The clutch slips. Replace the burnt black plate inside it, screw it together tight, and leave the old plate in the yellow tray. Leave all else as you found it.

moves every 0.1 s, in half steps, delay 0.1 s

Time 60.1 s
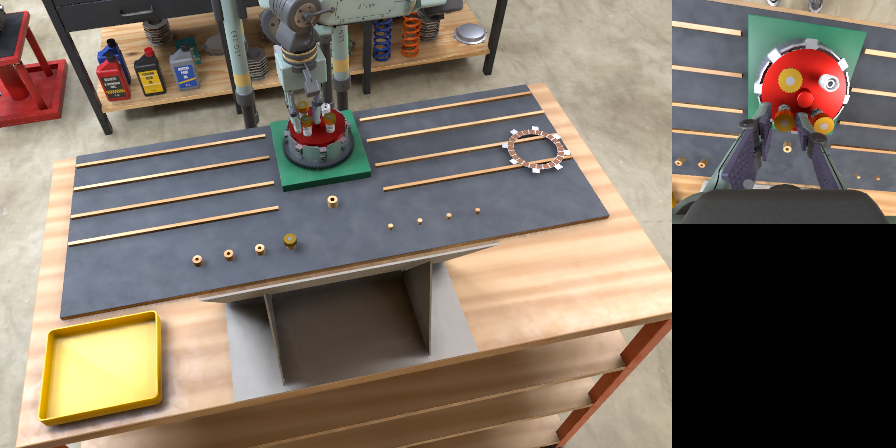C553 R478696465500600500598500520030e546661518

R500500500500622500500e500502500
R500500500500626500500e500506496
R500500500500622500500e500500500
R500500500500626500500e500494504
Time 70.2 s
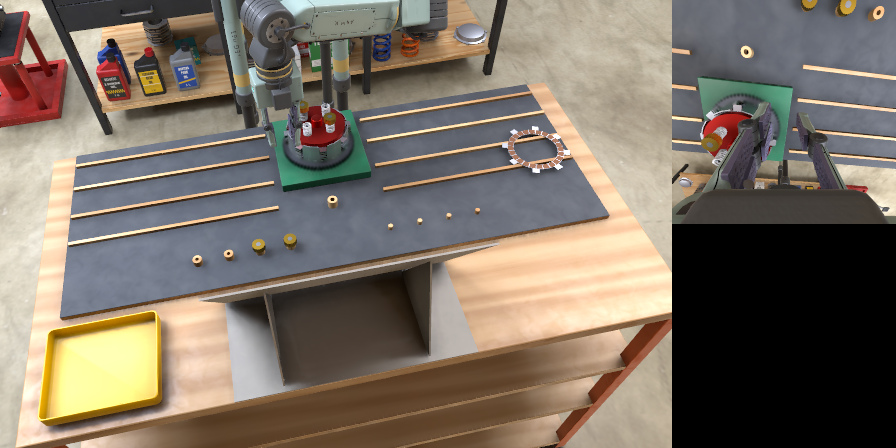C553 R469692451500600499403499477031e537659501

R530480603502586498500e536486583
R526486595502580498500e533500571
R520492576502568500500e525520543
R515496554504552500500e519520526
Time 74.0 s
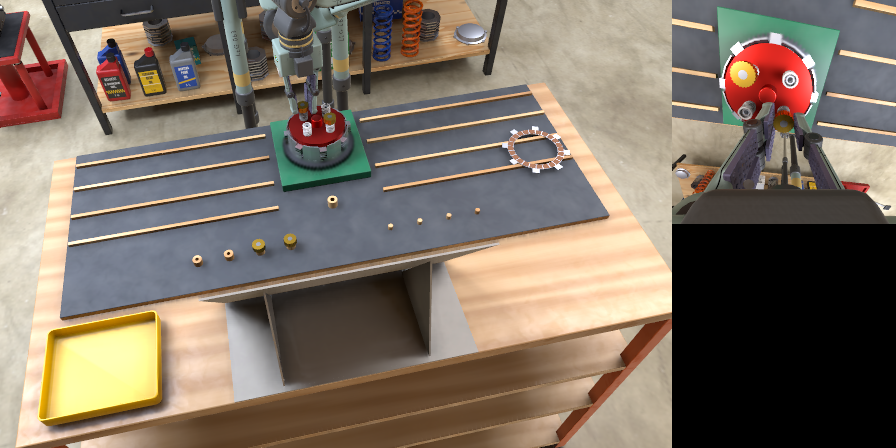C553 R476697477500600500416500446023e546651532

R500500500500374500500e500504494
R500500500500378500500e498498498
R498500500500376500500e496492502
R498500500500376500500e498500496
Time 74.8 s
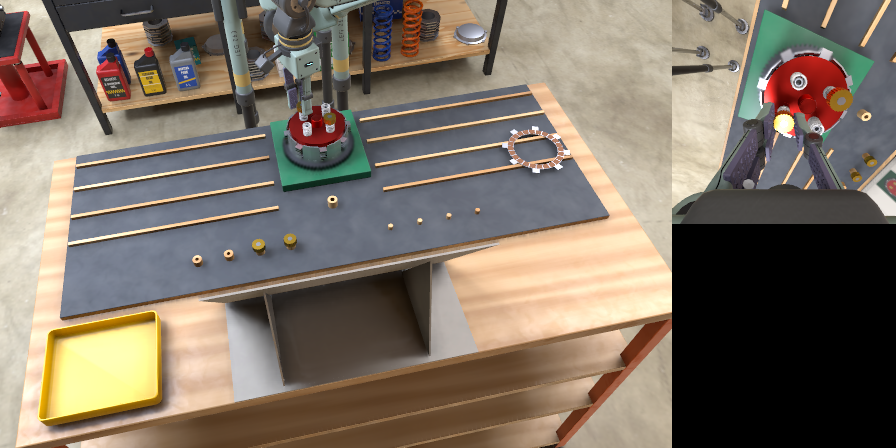C553 R476697477501600500570500429023e546651531

R498500498500376502500e502504498
R498500498500378500500e502502498
R498500498500376500500e500500498
R498500498500376500500e502502500
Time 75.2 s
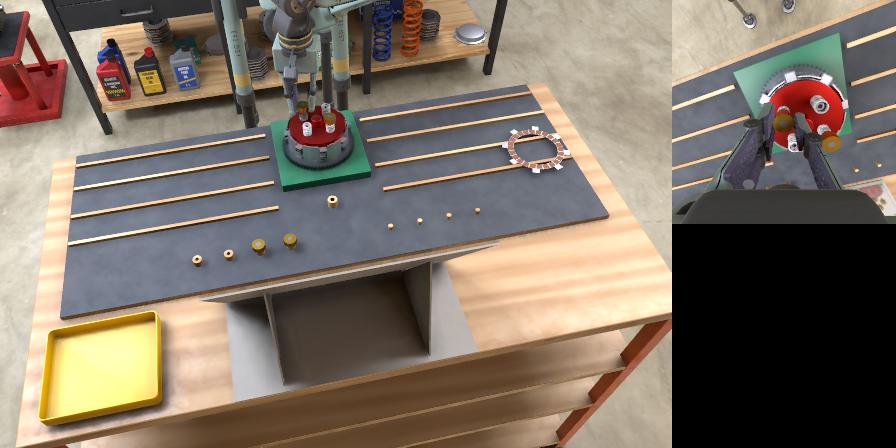C553 R476697477500600500599500510023e546651531

R498500498498378500500e500500502
R500500498498376500500e502504498
R500500498500378500500e502504496
R500500498500376500500e496488508
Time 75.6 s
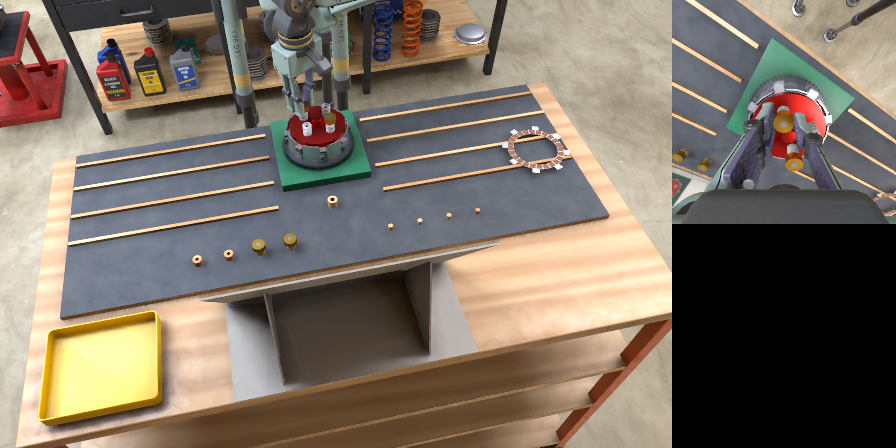C553 R476697477500600500555500583023e546652531

R500500498500384500510e494486510
R500500498500420500507e496490508
R500500498500468500500
R500500500500536500500
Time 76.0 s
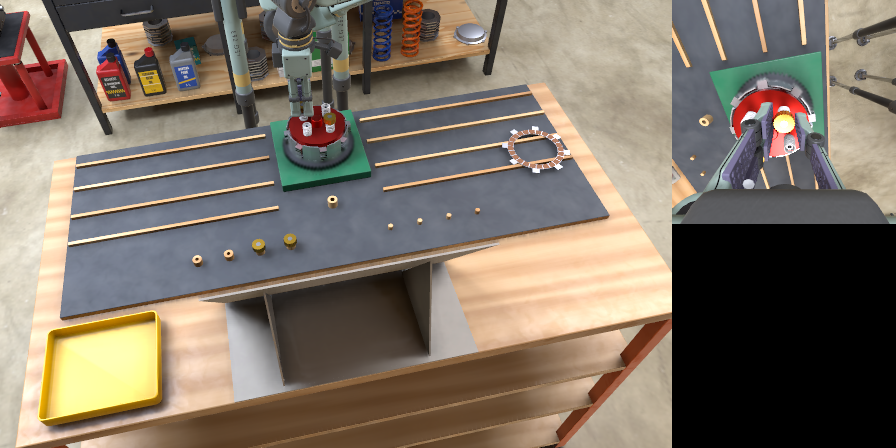C553 R476697477500600500493500600029e545650533

R500500500500592500500e519560454
R500500500500620500500
R500500500500622500500e511546464
R500500500500622500500e502516486
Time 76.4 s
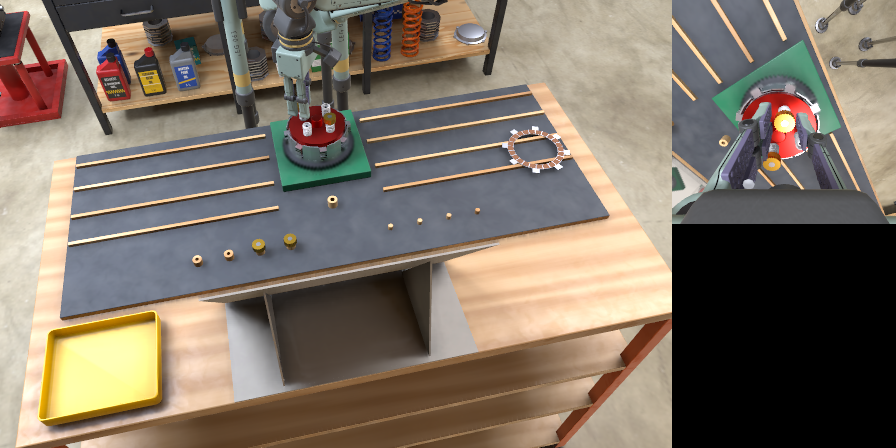C553 R476697476500600500552500586030e548661524

R500500500498624500500e498500498
R500502500500624500500e500500500
R500500500500624500500e500500500
R500500500500622500500e500502498
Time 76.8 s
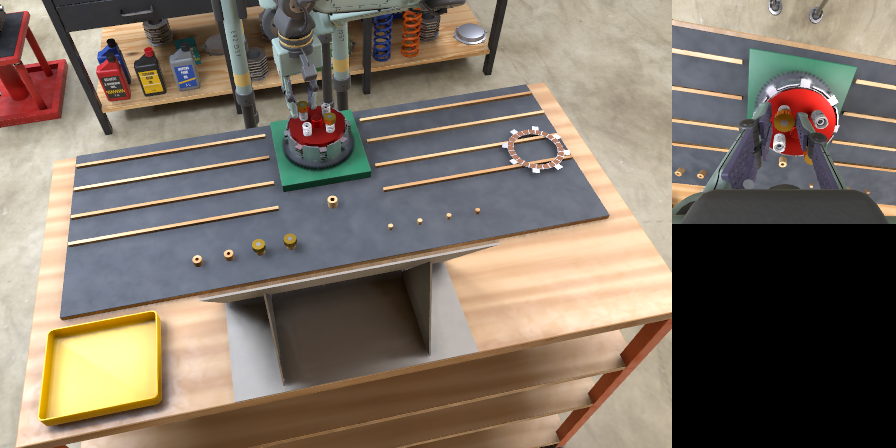C553 R476697477500600500599500513030e548661524

R500500500500624500500e500494504
R500500500500626500500e500494506
R500500500500624500500e500498502
R500500500500624500500e500504496
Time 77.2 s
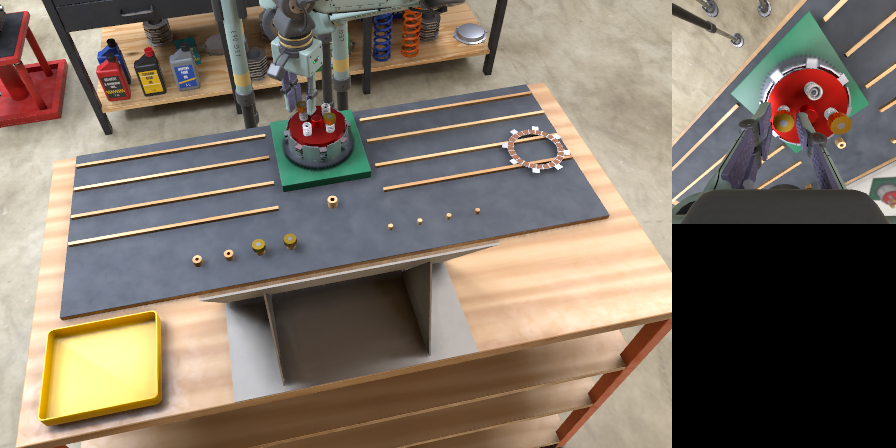C553 R476697477500600500572500431030e548661524

R500500500500624500500e502506496
R500500500500626500500e500504498
R500500500500626500500e500498502
R500500500500622500500e500494506
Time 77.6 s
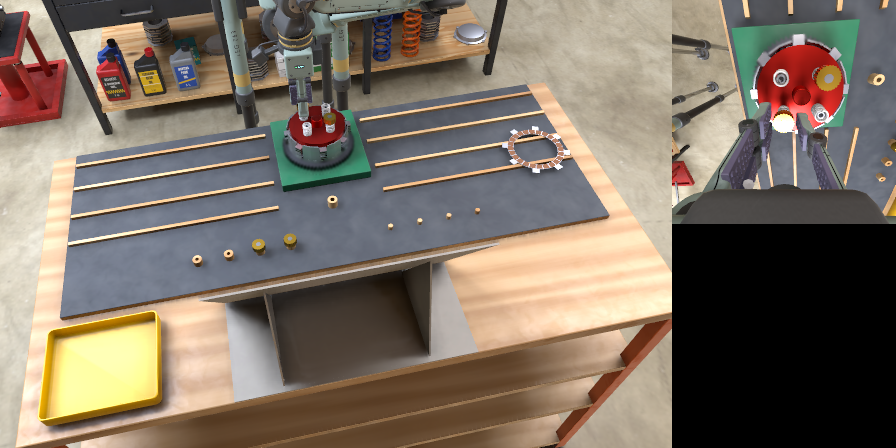C553 R476697477500600500492500400030e548661523

R500500500500624500500e500494506
R500500500500624500500e500498502
R500500500500624500500e500500500
R500500500500626500500e500502498
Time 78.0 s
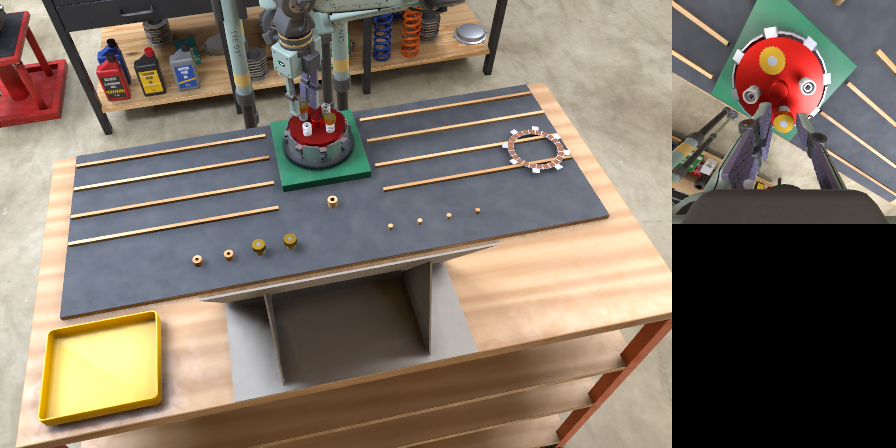C553 R476697477500600500418500443030e548661524

R500500500500626500500e500504496
R500500500500624500500e500510490
R500500500500616500482e500508494
R500500500500578500500e500502500
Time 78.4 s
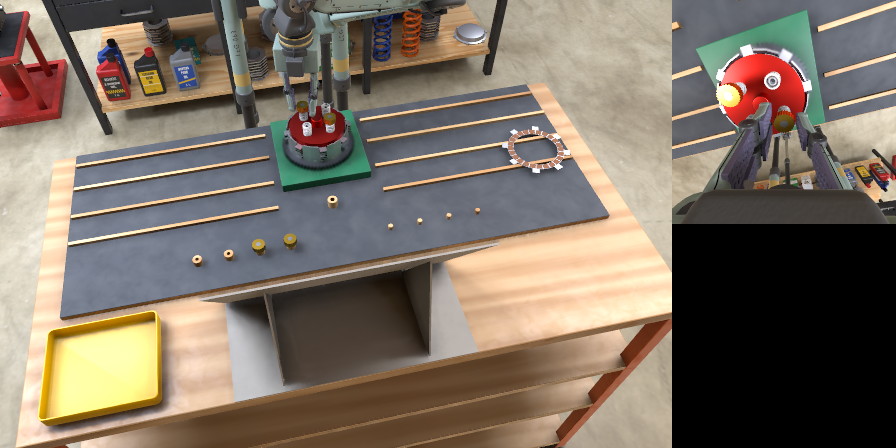C553 R476697477500600500404500529030e549663523

R500500500500532500500
R500500500500462500500
R500500500500408500500e487438546
R500500500500382500500
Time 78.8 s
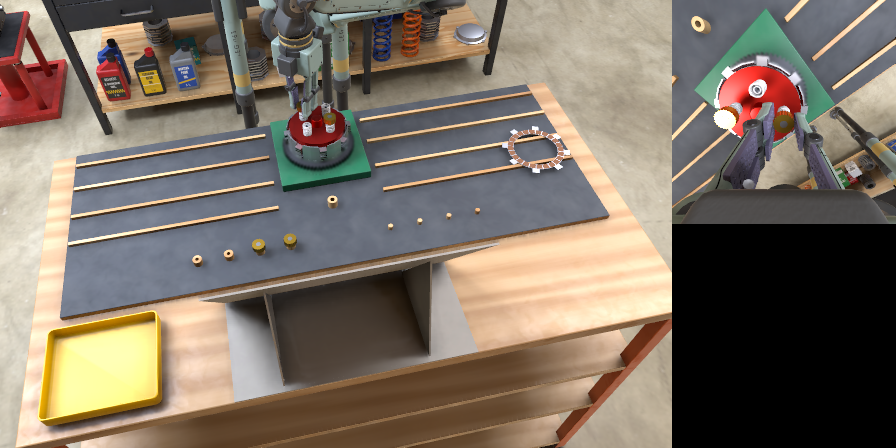C553 R476697477500600500406500533023e548657527

R500500500500374500500e485454532
R500500500500376500500e496488508
R500500500502374500500e498498500
R500500500502376500500e498496500
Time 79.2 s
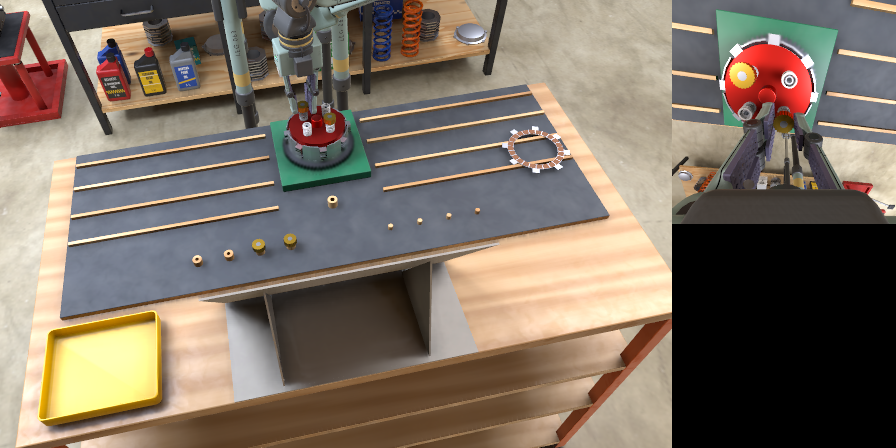C553 R476697476500600500415500447023e546651532

R498500500500376500500e500500498
R498500500500378500500e500502496
R498500500500376500500e500502496
R498500500500376500500e500500498
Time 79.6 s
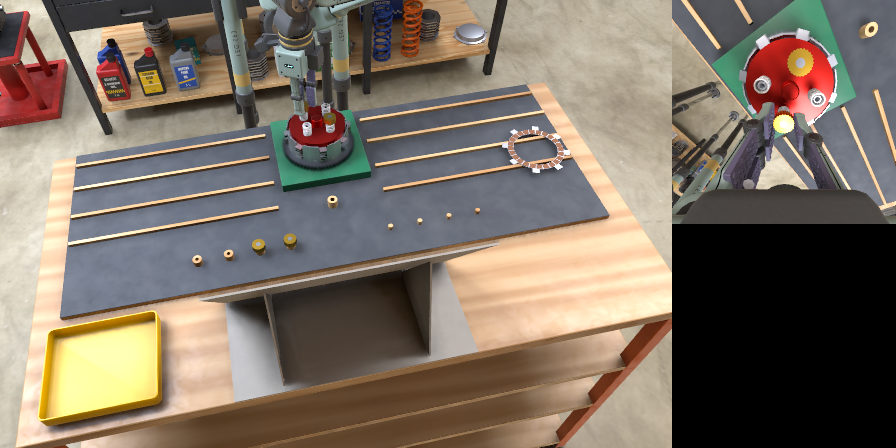C553 R476697477500600500487500401023e546651532

R498500500500374500500e502504496
R498500500500376500500e502504496
R498500498500376502500e500502500
R498500498500376500500e498496502
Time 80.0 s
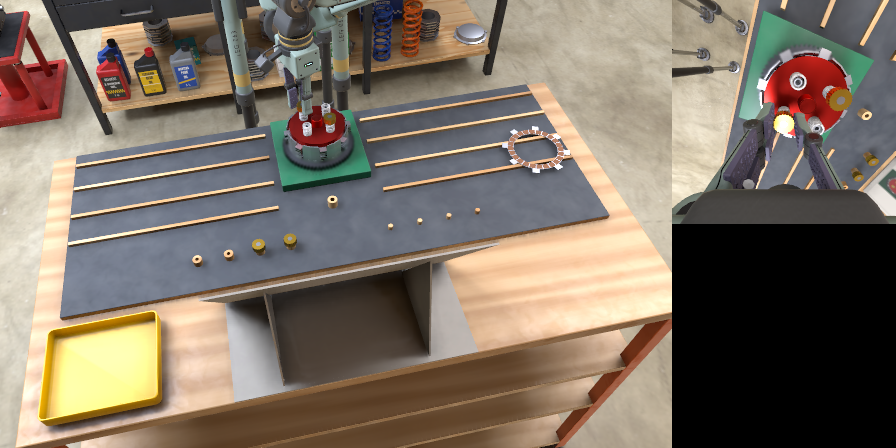C553 R476697477500600500569500428023e546651531

R498500498500376500500e500502496
R498500498498376500500e502504498
R498500498498378500500e500498502
R498500498498376500500e498494506
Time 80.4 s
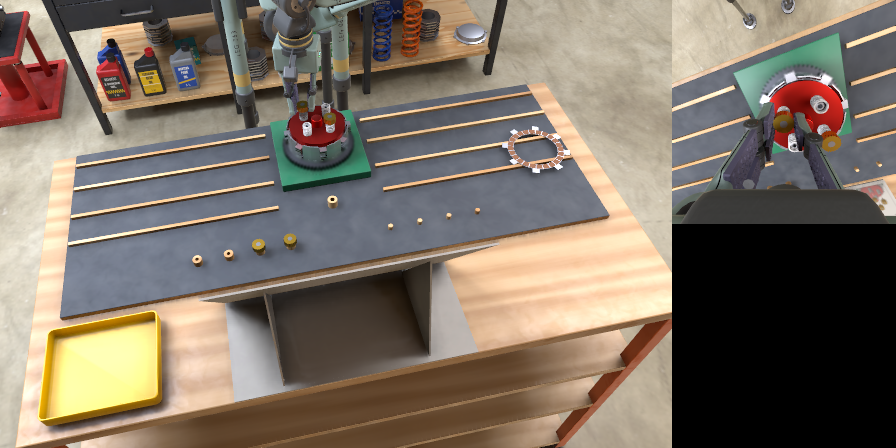C553 R476697477500600500600500509023e546651532

R500500498500374500500e500500500
R500500498500374500500e502502498
R500500498500376500500e500500500
R500500498500376500500e498496502
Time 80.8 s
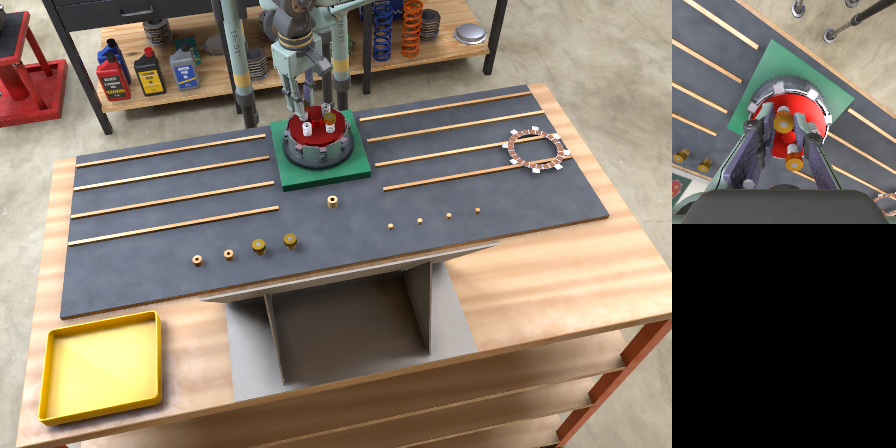C553 R476697477500600500555500583023e546651532

R500500498500382500510e490476516
R500500498500420500507e490476516
R500500498500460498500e496492504
hold
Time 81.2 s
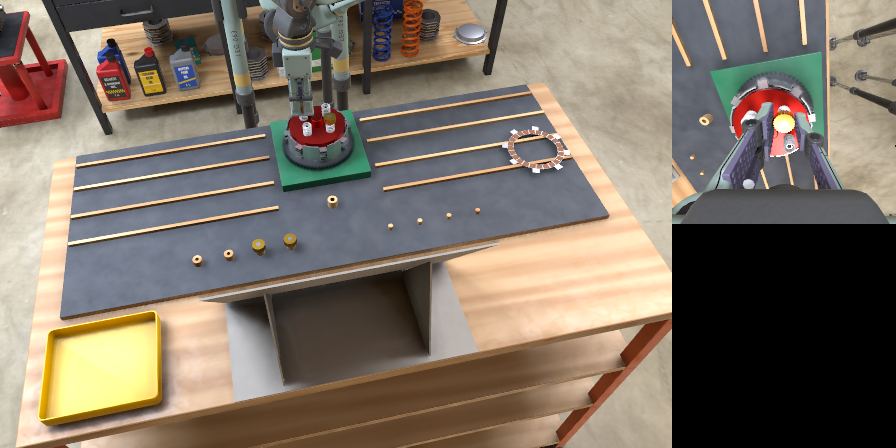C553 R476697477500600500489500599030e544648534

R500500500500498500500
hold
hold
hold
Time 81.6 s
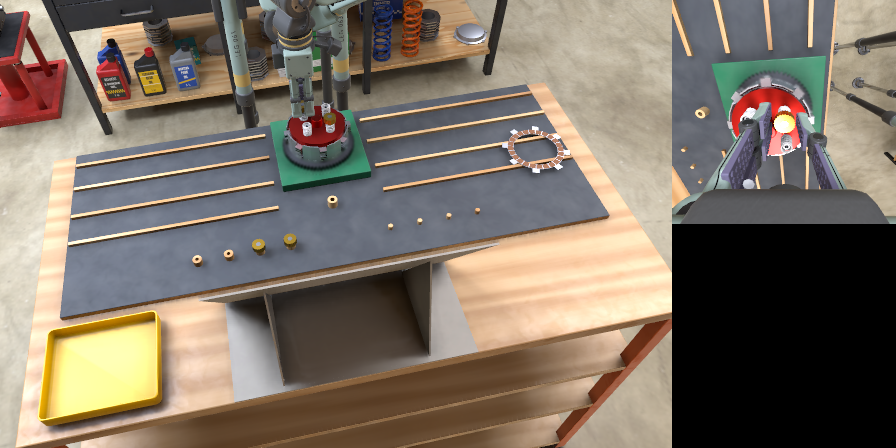C553 R476697476500600500487500599030e545648534

hold
R500500500500550500500
R500500500500600500500e523566450
R500500500500622500500
R500500500500624500500e511554456
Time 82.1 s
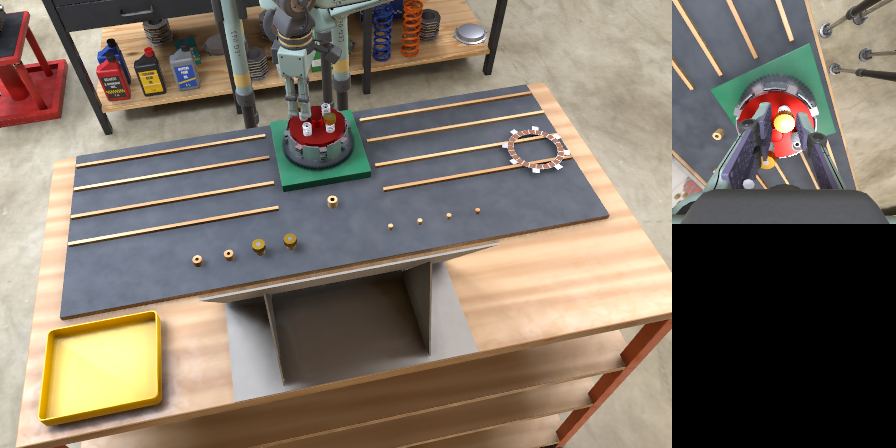C553 R476696477500600500531500595030e547654529

R500500500500624500500e504522482
R500500500500622500500e500496502
R500500500500626500500e498492504
R500500500500624500500e498496502
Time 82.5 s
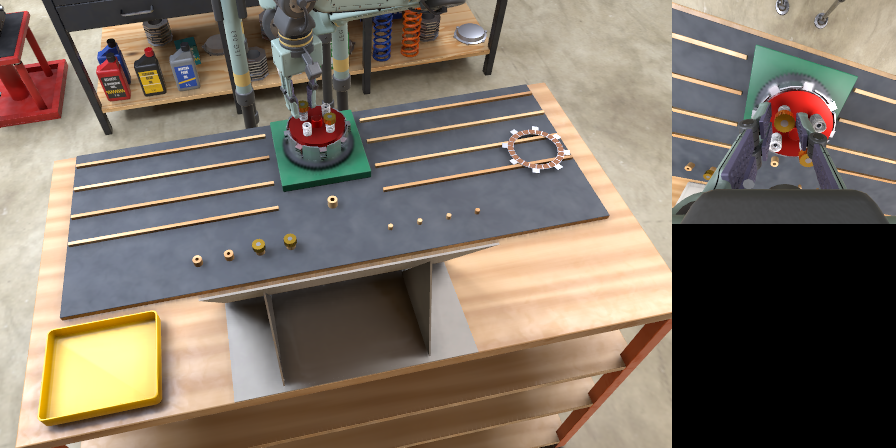C553 R476697477500600500597500525030e548661524

R500500500500624500500e500502498
R500500500500622500500e500504496
R500500500500626500500e502506496
R500500500500626500500e502506496
